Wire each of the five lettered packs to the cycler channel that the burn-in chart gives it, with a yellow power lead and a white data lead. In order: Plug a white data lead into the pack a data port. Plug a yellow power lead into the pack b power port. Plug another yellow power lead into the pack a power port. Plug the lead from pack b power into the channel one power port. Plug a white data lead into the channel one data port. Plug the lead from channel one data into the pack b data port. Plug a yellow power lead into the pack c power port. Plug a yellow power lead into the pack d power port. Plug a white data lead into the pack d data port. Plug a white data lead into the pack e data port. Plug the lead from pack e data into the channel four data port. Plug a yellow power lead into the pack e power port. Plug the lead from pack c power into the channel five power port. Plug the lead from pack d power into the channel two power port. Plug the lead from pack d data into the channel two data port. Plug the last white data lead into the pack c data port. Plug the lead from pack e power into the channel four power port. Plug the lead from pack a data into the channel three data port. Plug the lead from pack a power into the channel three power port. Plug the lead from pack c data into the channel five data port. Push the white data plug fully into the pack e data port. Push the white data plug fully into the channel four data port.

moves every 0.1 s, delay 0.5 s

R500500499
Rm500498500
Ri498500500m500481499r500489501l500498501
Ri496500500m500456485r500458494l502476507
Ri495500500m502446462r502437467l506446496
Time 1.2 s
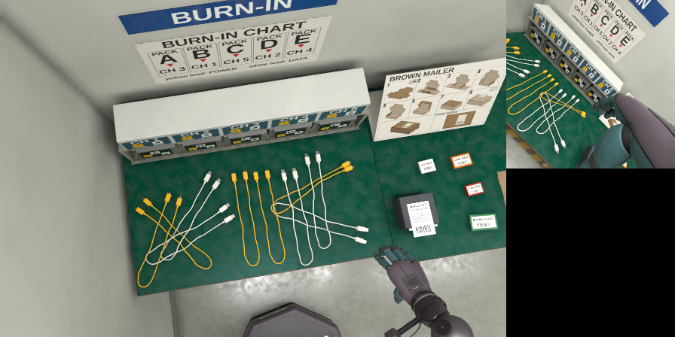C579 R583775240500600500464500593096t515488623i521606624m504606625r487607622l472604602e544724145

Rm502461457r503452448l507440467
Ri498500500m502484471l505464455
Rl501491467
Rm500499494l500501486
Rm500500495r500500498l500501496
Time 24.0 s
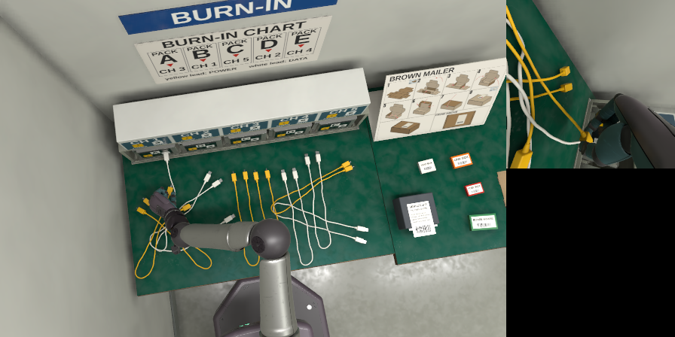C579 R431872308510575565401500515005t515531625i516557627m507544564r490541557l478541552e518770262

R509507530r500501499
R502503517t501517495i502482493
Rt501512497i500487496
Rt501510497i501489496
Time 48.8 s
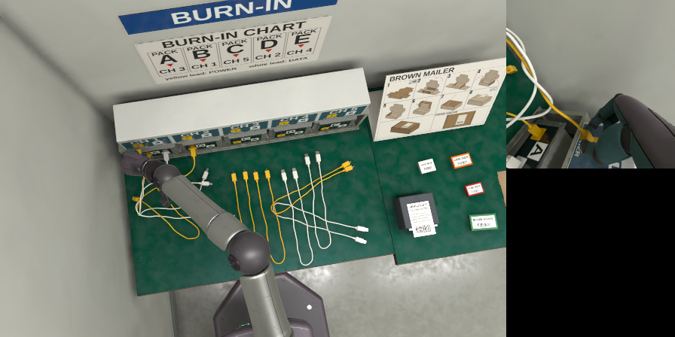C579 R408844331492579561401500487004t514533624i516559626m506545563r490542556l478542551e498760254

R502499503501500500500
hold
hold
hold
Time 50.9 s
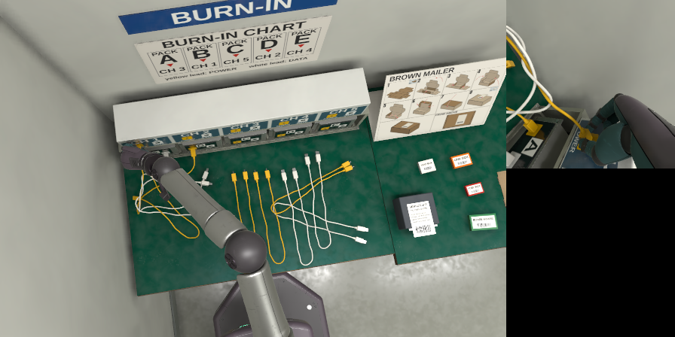C579 R408844335492579560401502484002t517534624i516558626m506545563r490543556l478542551e496763255

R501498499t500497500i499503500
R503492493t500495500i499504500
R504484483t498492500i499508499m500499505r500499502l501498502
R507476471499499500500t498495500i499506499m500499504r500498506l500499502
R510473462498497500500t499498500i500503499m500499507r500499505l500498505
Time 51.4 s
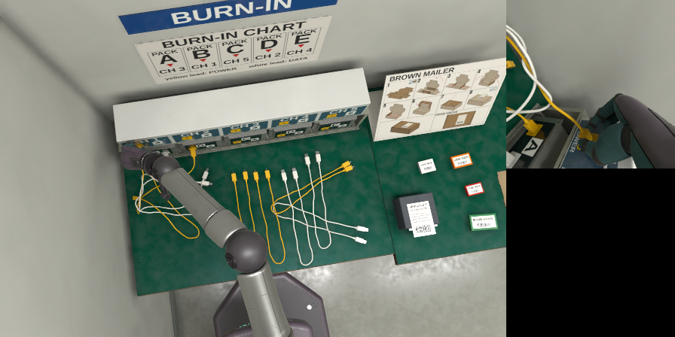C579 R408844335491580560401502484004t517533624i517559626m506545563r490543556l478542551e497763255

R516480454496493499500t499501500m500501504l500499504
R521489449495491498500i500499500m500501504r500500502
R524498446493489498500m500500502r500500502l500500502
R525502445492488497500m500500502r500500502
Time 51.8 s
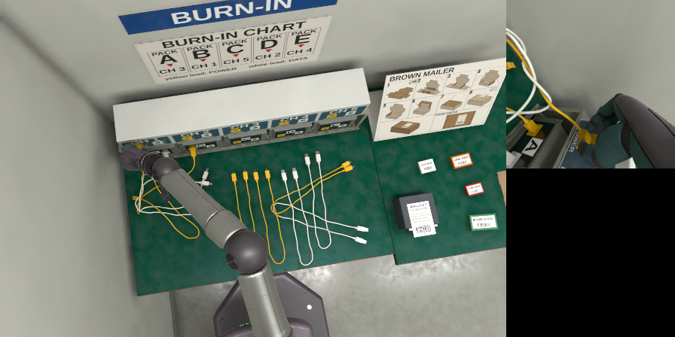C579 R409841332492579560401502484014t516527624i515566626m506544565r490542558l479541552e498757253

R525509447492486497500m500500502r500500502l501500502
R525515449492486497500e527496499
R524524453491485497500
R523531456491486497500m500499501r500499501l500500501
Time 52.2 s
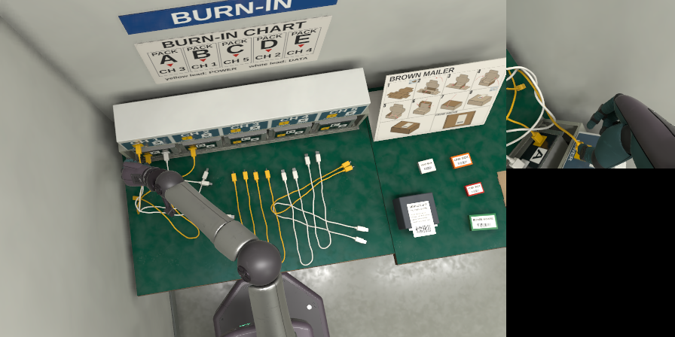C579 R414835315488582556403502476014t515527624i515568625m507545571r490541563l478540557e509747247

R522536458491486497500
R521537460492487497500
R518538465493489498500
R514537473495491498500
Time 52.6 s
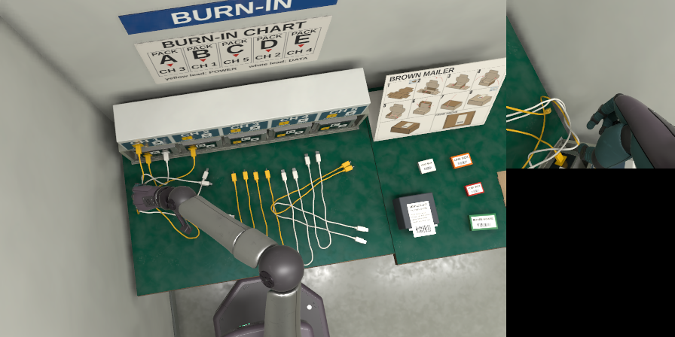C579 R422839297483587546408503460014t515527624i515567625m507544573r490541565l479539559e519744246

R507534486496494499500
R501528497497496499500
R498517501
R499507501
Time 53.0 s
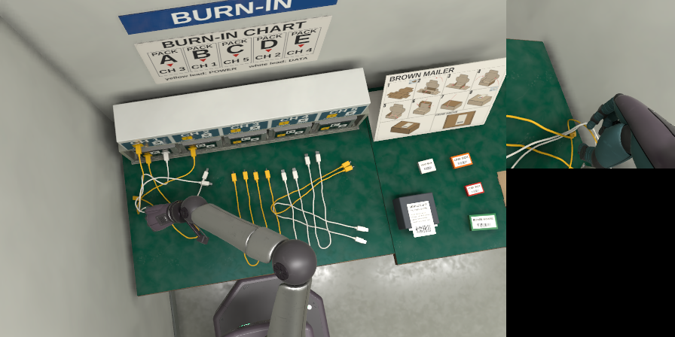C579 R429851281479592533416501445013t515527624i515567625m507543574r490540566l478539560e525750251

hold
hold
R502508502
R503517505t500505500i500495500
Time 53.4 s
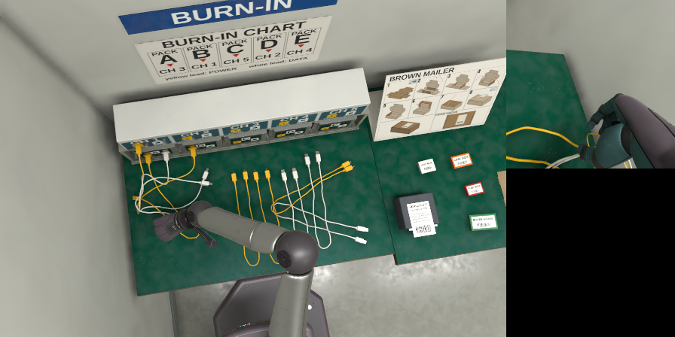C579 R431863277479594527420500439013t515527624i515567625m507543574r490540566l478539560e525758256

R504521506
R504519505t500505500i500495500
R503511503t500504500i501495500
Rt500504500i501495500
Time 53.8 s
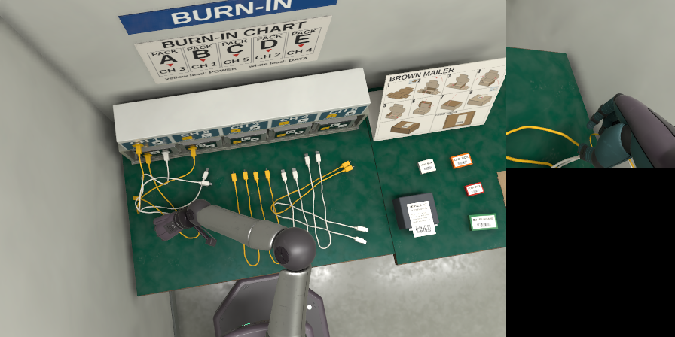C579 R431864277479594527421499439013t515527624i515567625m507543574r490540566l478539560e525759257

Rt500504500i501494500
Rt500505500i500495500
Rt500505500i500494500
Rt500505500i501494500
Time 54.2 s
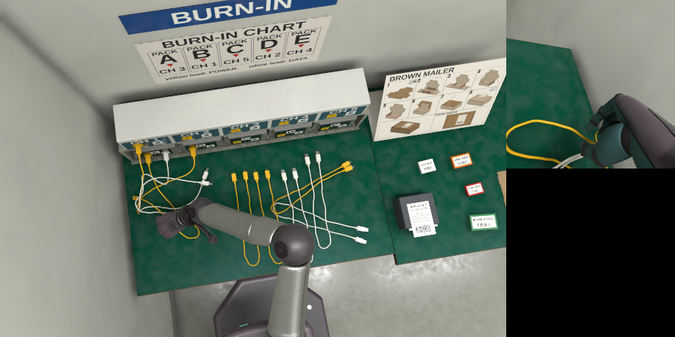C579 R432871279479594527421499439005t515532624i515562626m507543574r490540566l478539560e525764260

Rt500505500i501493499
Rt500507499i501493498
Rt500507499
Rt500506498
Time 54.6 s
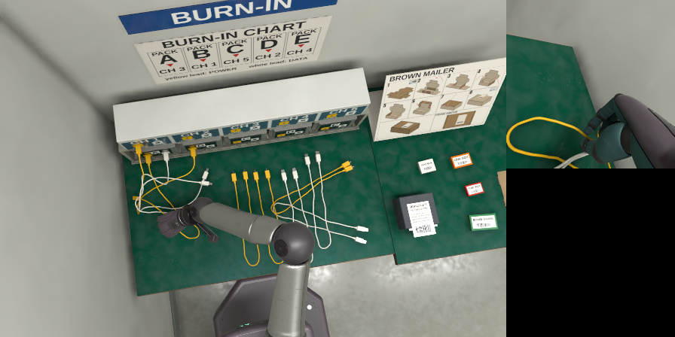C579 R432872279479594527421500439000t515537625i516555626m507543574r490540566l478539560e525765260

Rt501513495i502487495m500500498r500500498l501500498
Rt501516494i503484494m500500497
Rt501511496i502491497m500500498
Rt500501498i500503500m500500501r500500501l500500501
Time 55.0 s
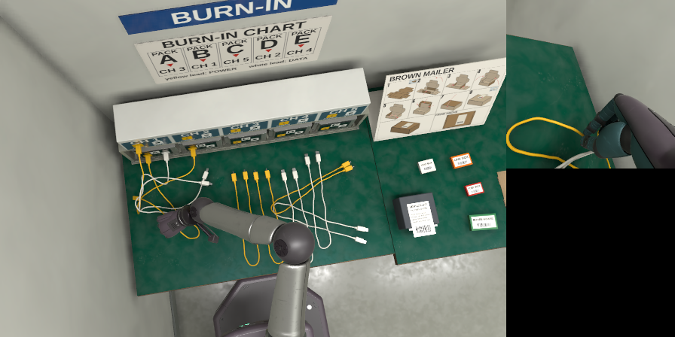C579 R432872279479594527421500439000t515539626i516553626m507543574r490540566l478539560e525765260

Rt499495498i498511500m500500503r500500502
Rt499494499i497514500
Ri498511499
Ri500504500
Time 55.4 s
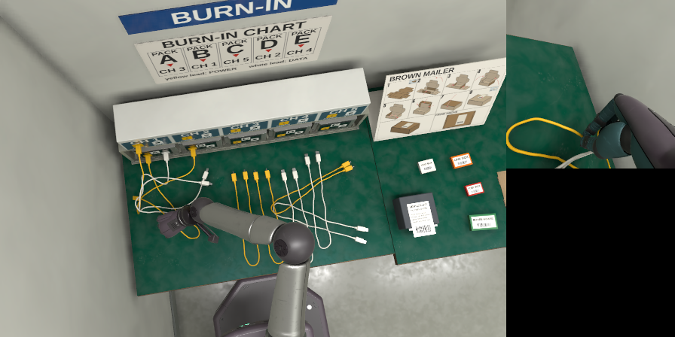C579 R432872279479594527421500439000t516538626i518550625m507543571r490540564l479539558e525765260

hold
Ri500499500
R500501500
R500502500
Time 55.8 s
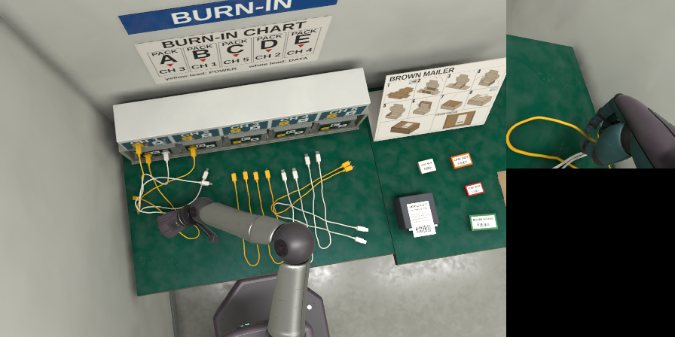C579 R432872279479594527421500439006t515532624i515562625m507544574r490540566l479539559e525765260

R500505501
R500506502
hold
hold
hold
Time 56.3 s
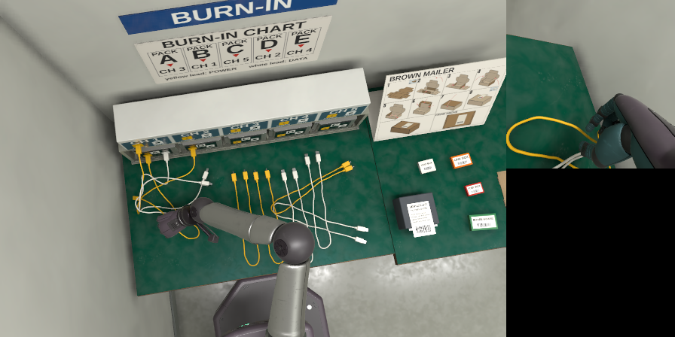C579 R432873280479594527421499439007t515531624i515562625m507544574r490540566l479539559e525765260

R501500499t500505500i500496500
hold
Rt500505500i501496500
Rt500505500i501495500
